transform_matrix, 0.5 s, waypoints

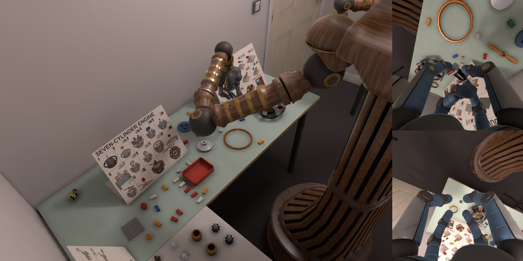R 435 -300 1116, 0 0 -100, 10 100 0, 43, tips 0 -32 179, 32 0 179, 0 31 179, -32 0 179. L 569 244 1036, 1 -20 -98, 0 98 -20, 0, tips 0 27 179, 34 1 185, 0 26 113, -34 -1 185. Base. Camera -408 981 1965, 64 -32 -70, -52 -85 -9
right matrix: -0.995 0.098 0.000 0.435 0.098 0.995 -0.002 -0.300 0.000 -0.002 -1.000 1.116; gripper: 0.043; thumb: 0.000 -0.032 0.179; index: 0.032 0.000 0.179; middle: 0.000 0.031 0.179; ring: -0.032 0.000 0.179
left matrix: -1.000 0.000 0.013 0.569 -0.003 0.979 -0.202 0.244 -0.012 -0.202 -0.979 1.036; gripper: 0.000; thumb: 0.000 0.027 0.179; index: 0.034 0.001 0.185; middle: 0.000 0.026 0.113; ring: -0.034 -0.001 0.185
base: 0.000 0.000 0.000

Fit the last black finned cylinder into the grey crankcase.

right matrix: -0.995 0.098 0.001 0.435 0.098 0.995 -0.003 -0.300 -0.001 -0.003 -1.000 1.116; middle: 0.000 0.032 0.179
left matrix: -0.989 -0.145 0.033 0.448 -0.149 0.968 -0.200 0.166 -0.003 -0.203 -0.979 1.006; index: 0.026 0.001 0.182; ring: -0.026 -0.001 0.183
